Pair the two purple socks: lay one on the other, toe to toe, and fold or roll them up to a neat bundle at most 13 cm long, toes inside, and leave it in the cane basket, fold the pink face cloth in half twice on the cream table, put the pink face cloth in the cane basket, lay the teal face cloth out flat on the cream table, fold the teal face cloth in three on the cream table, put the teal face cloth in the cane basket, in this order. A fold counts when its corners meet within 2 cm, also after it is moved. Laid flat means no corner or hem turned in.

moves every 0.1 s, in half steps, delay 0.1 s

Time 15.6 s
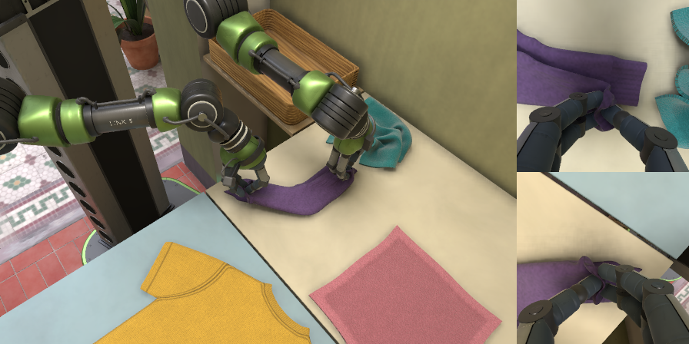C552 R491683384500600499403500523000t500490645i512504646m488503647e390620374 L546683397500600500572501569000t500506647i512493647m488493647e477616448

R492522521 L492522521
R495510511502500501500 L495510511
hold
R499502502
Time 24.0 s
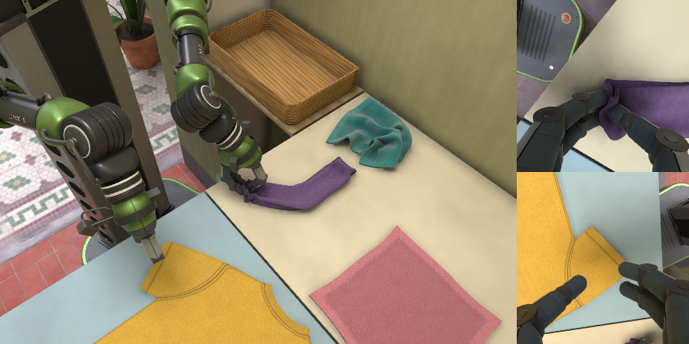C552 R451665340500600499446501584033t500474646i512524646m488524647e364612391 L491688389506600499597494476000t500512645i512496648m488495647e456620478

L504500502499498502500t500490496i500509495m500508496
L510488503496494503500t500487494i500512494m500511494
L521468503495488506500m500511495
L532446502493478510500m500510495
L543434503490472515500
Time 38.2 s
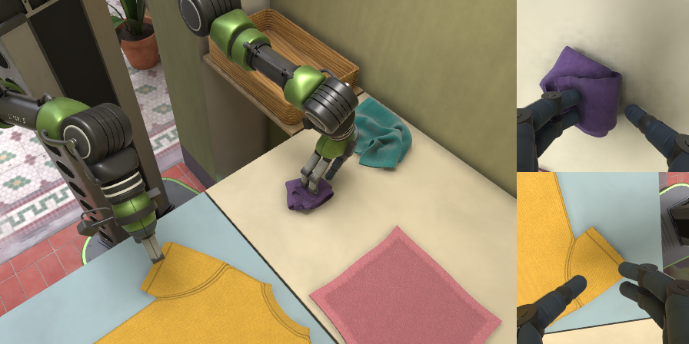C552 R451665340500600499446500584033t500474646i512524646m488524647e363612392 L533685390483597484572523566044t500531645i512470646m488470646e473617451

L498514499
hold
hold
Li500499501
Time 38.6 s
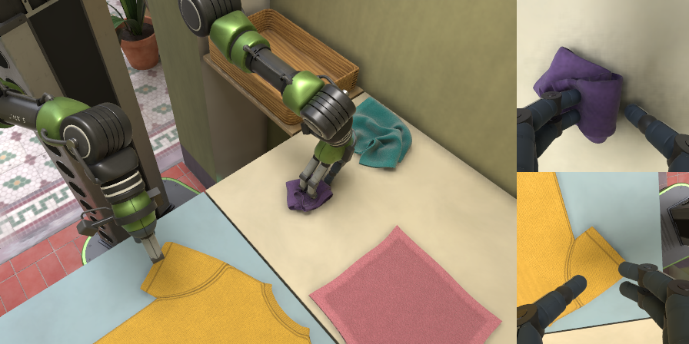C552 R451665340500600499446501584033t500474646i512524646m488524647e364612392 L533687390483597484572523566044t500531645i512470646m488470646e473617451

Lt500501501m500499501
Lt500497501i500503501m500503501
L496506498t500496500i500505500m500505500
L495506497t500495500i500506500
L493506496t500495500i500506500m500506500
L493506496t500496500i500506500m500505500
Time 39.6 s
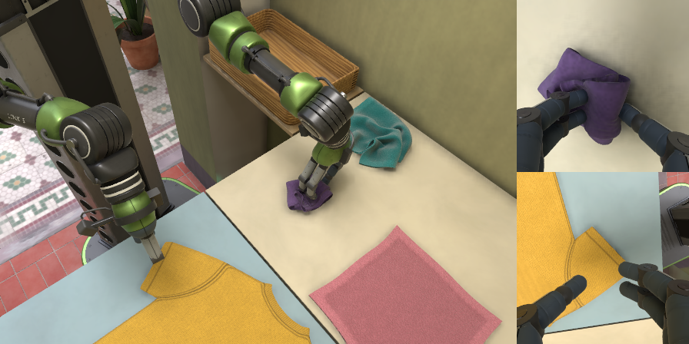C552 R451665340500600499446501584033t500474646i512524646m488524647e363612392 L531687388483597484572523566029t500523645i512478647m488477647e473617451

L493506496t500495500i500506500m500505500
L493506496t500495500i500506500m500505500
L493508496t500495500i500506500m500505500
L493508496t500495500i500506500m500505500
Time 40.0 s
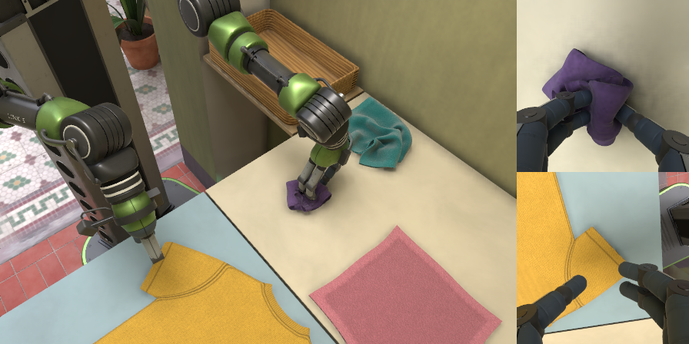C552 R451665340500600499446501584033t500474646i512524646m488524647e364612392 L530687388483597484572524566020t500519646i512482647m488482647e473617451

L493508496t500495500i500506500m500505500
L493508496t500499499i500507499m500505500
L493508496i500502499m500505500
Lt500499499m500506500
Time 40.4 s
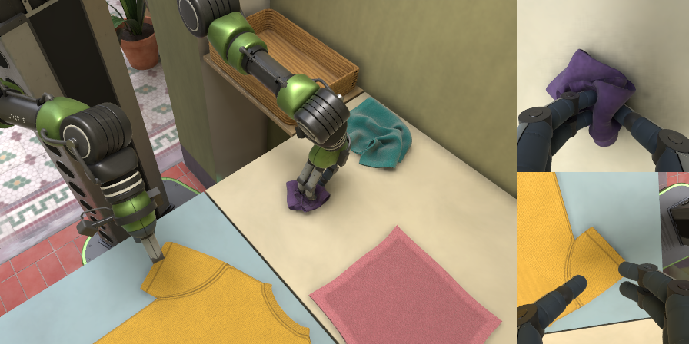C552 R451665340500600499446501584033t500474646i512524646m488524647e364612392 L530687387483597484572523566014t500517646i512486647m488485647e473617450

Lt500499500
L497506501m500506500
Lt500496499i500502500m500503499
Lt500490496i500506498m500507497
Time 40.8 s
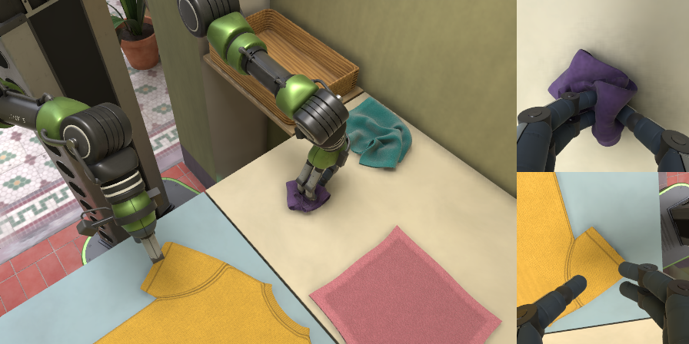C552 R451665340500600499446501584033t500474646i512524646m488524647e364612392 L529687386483597484572523566015t500520646i512487646m488488647e473617450

Lt500485494i500510496m500510495
Lt500485494i500510496m500511495
hold
hold
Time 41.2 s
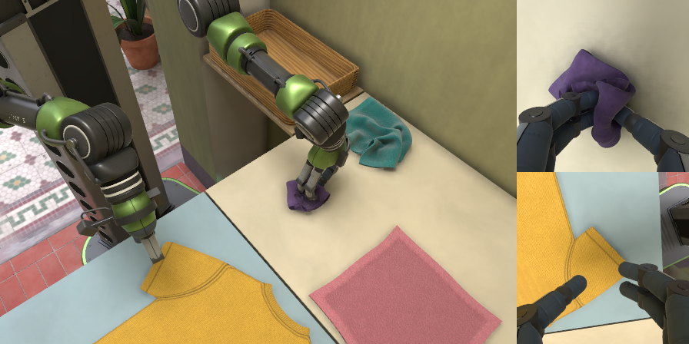C552 R451665340500600499446501584033t500474646i512524646m488524647e363612392 L529687386483597484572523566010t500516644i512488646m488489646e473617450

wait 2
L499496502501500498500
L498480504500502496500
L499454506500500491500
L503428512502498487500t500489496m500510496
L510410529506492483500
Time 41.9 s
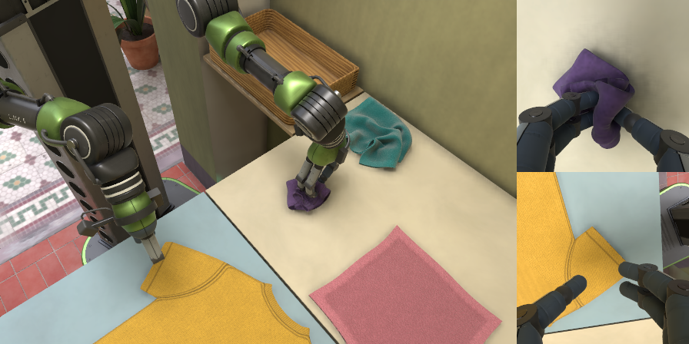C552 R451665340500600499446500584033t500474646i512524646m488524647e363612392 L529683387485598484572522565010t500515644i512488646m488489646e471618451

L517402548512486479500
L522402569517478475500
L528408585518472473500
L533420601513466473500
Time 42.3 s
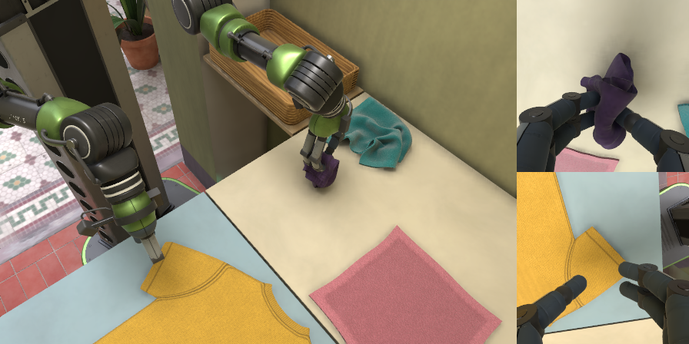C552 R451665340500600499446500584033t500474646i512524646m488524647e364612392 L532667394499599489569509572010t500516644i512489646m488489646e468619455

L534436617507460477500
L535452633498454481500
L536466646492450485500
L537474652488448488500
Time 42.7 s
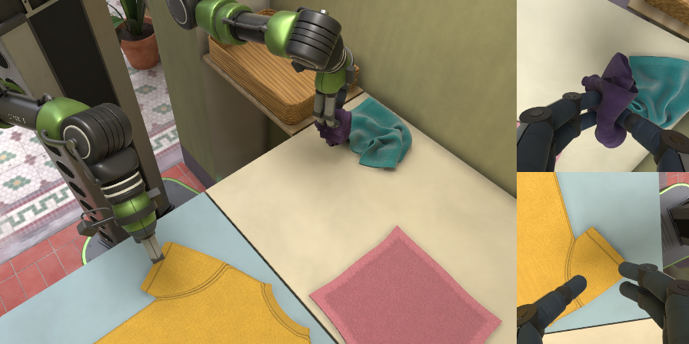C552 R451665340500600499446500584033t500474646i512524646m488524647e364612392 L539654414515599495551497586010t500516644i512489646m488489646e464620462

L537476653487448489500
L528480652485446490500
L515484647484446492500
L492492641481444493500
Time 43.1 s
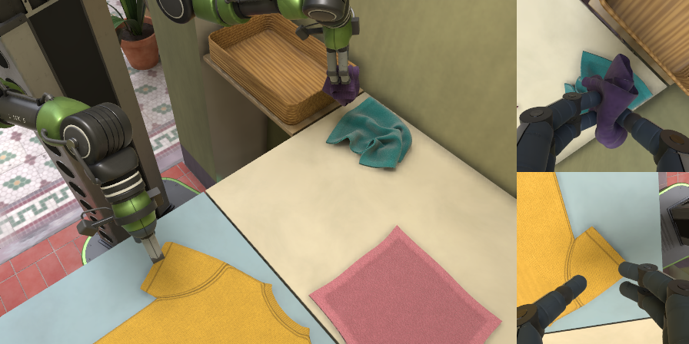C552 R451665340500600499446500584033t500474646i512524646m488524647e364612392 L545649440523597492522503598009t500515644i512489646m488489646e457620469

L469500636482444496500
L450508629480442499500
L440512624482444505500
L434522617485450508500
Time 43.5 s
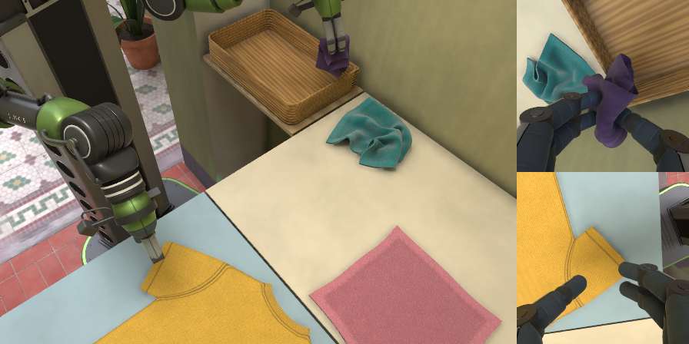C552 R451665340500600499446500584033t500474646i512524646m488524647e364612392 L541648465529595490488514598009t500515644i512489646m488489646e448620471

L433534610488460510500
L432548603492470512500
L432558598497476514500
L431562596501480516500
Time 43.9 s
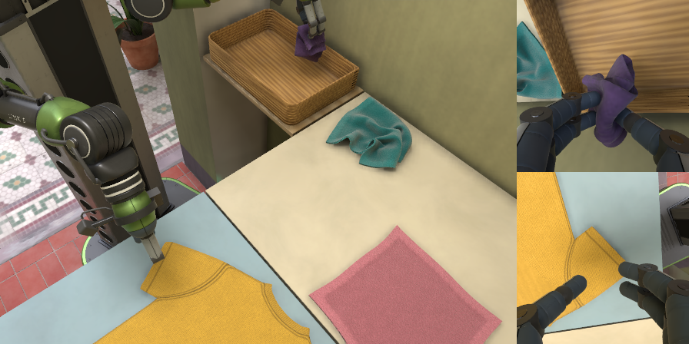C552 R451665340500600499446501584033t500474646i512524646m488524647e363612392 L530653485527596488462522590009t500515644i512489646m488489646e439618466

L433564592503482517500
L437564585505484518500
L442566578506486519500
L452564568506490519500
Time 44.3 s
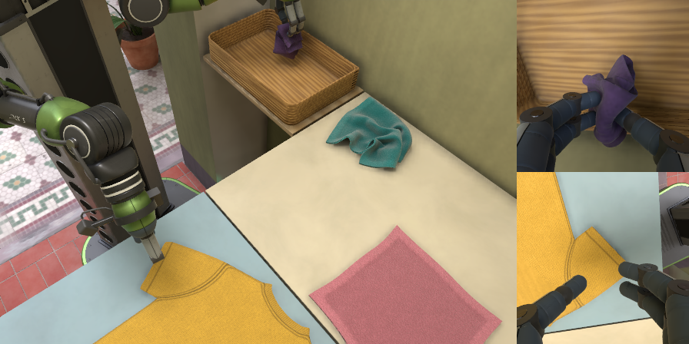C552 R451665340500600499446501584033t500474646i512524646m488524647e363612392 L518663501519598491450517585009t500515644i512489646m488489646e437617460

L459562558507492517500
L464560551508494515500
L466560548509496513500
L468554542508496511500
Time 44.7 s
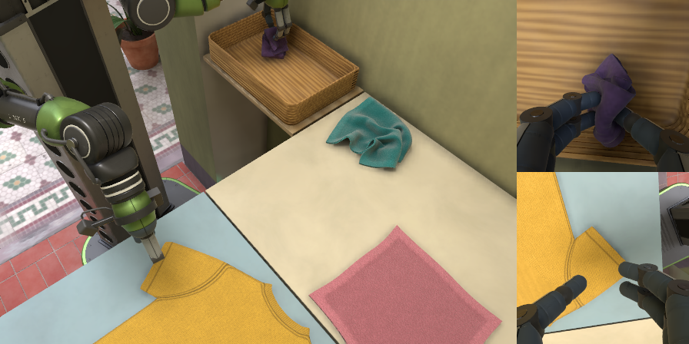C552 R451665340500600499446501584033t500474646i512524646m488524647e363612392 L509674512509600495444509582009t500515644i512489646m488489646e439618458

L473546538509496509500
L480534528508496506500
L487522518508496506500
L494512508
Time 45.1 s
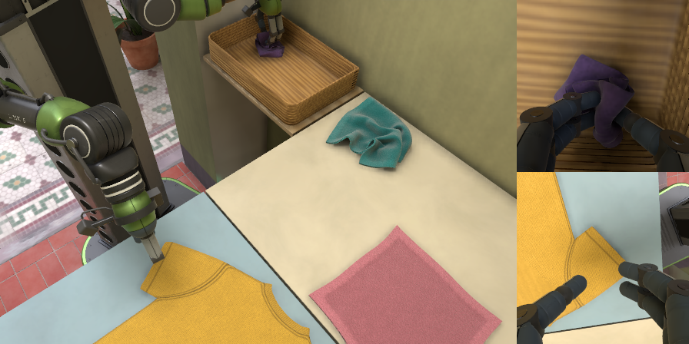C552 R451665340500600499446501584033t500474646i512524646m488524647e363612392 L504683519503600500442502581009t500515644i512489646m488489646e442618458

hold
hold
hold
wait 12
R526504497 L500502500508500506500t500491497i500506498m500507498
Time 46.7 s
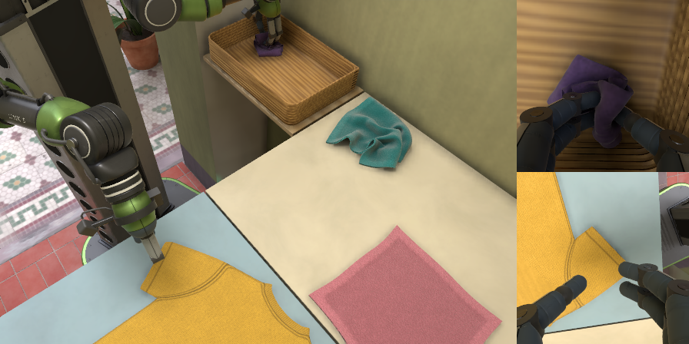C552 R451665340500600499446501584033t500474646i512524646m488524647e363612392 L503684520501600502441499581009t500515644i512489645m488490646e442618458

R554506493 L500502500514500511500t500499499i500497500m500498499
R597508487500498500500 L500504500517500515500t500509501i500488501m500488501
R630512483 L499504502517500515500t500512501i500485501m500484501
R650514480501496498500 L497504505514500513500t500512501i500485501m500484501
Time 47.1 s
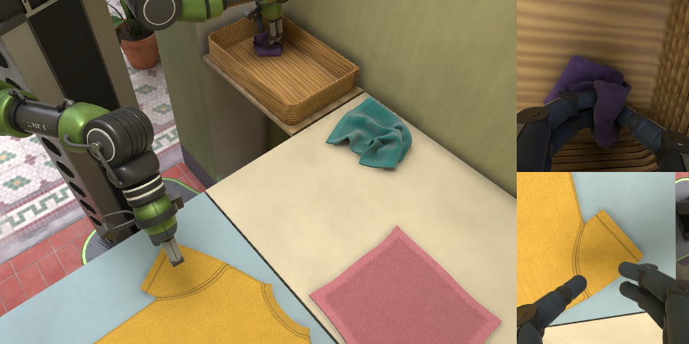C552 R462666339500600499445501584033t500474646i512524646m488524647e370615387 L503684521495599510441489580019t500520645i512484646m488484646e442618459

R656518480499496497500t500499500i500501500m500501500 L496500507510500512500i500488500m500487500
R656522480499494497500 L497494505506500510500t500502500i500491500m500491500
R655524480 L496480503503500508500i500493500
R655528480499496497500 L497454501497500505500
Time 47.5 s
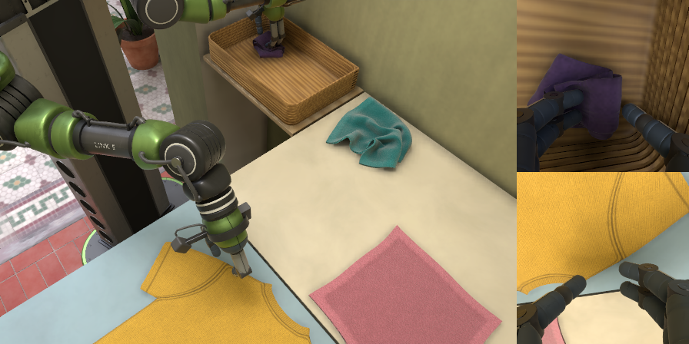C552 R490669335500600499443501582034t500474646i512525646m488525647e394620377 L502683522488598516443480579041t500529646i512471646m488471646e443619461

R652532480499496497500 L497426501i500499501m500499500
R652536480 L499406502493500501500i500504500m500504500
R645538481499496497500 L501402494491504500500i500505500
R621532483499496497500 L513424460487520500500
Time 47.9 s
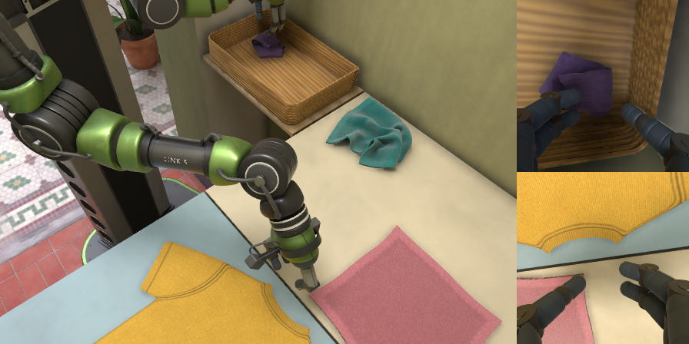C552 R518675332501600499441501581034t500474646i512525646m488525647e420618369 L502670522486598513443481580041t500528646i512470647m488470647e443619461

R590526488 L530452421485540499500
R550516493 L543482385482558500500m500501500
L550500364483568498500i500501500m500501500
R503502499 L554510353483572498500
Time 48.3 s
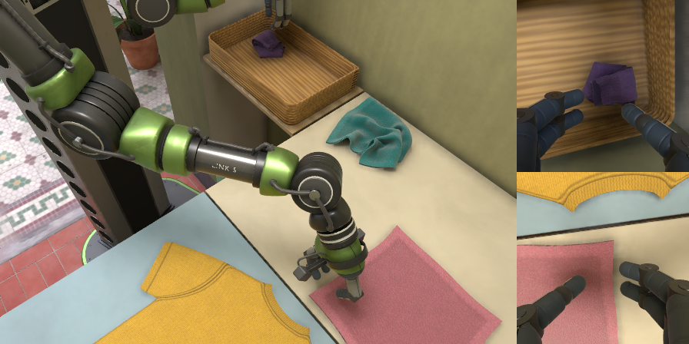C552 R533679330501600499440502580034t500474646i512525646m488525647e438611365 L509661507489599508465489593038t500528646i512473646m488473647e440618462

L557512350486574497500
L558514348486576497500
L559514346488576497500t500499500
L559516346488576497500
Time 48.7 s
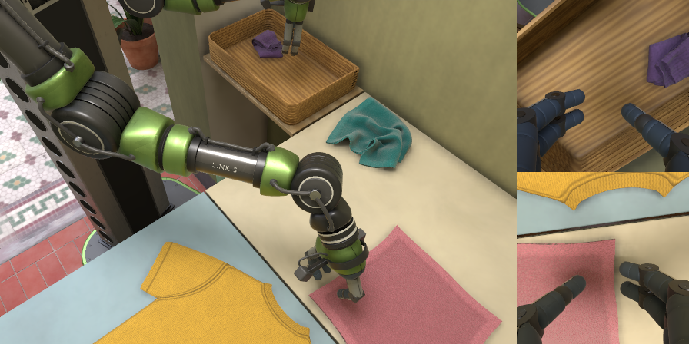C552 R533679330502600498440502580034t500474646i512525646m488525647e439611365 L519663481492600504509496599038t500528646i512473646m488473647e436618470

L559516346490576497500
L559518346490578497500
L561516347493578496500
L559518346493576496500
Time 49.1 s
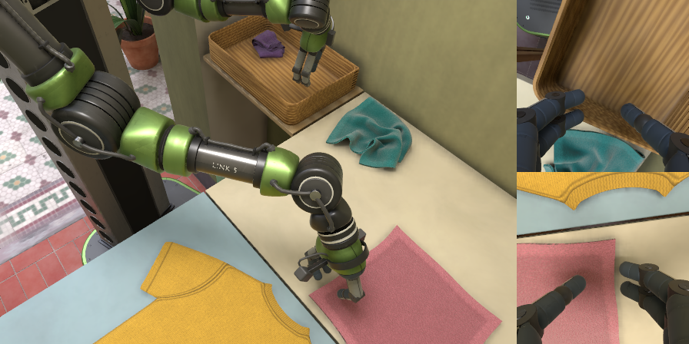C552 R533679330502600498440502580034t500474646i512525646m488525647e439611365 L530665454495600503553500585037t500527646i512473646m488473647e444619474

L559520346493576496500
L559520346491576496500
L561520347491576496500t500499500
L560522349491574496500i500501500m500501500
